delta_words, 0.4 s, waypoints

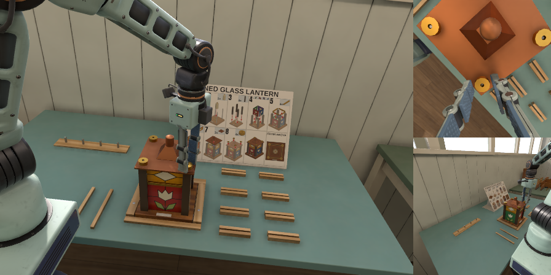R -14 444 619, 0 100 0, 47 0 88, 33. Base. Camera 657, 4 51 86, 100 -8 0

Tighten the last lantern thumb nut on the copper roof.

R right 0 ccw 48 B500500500
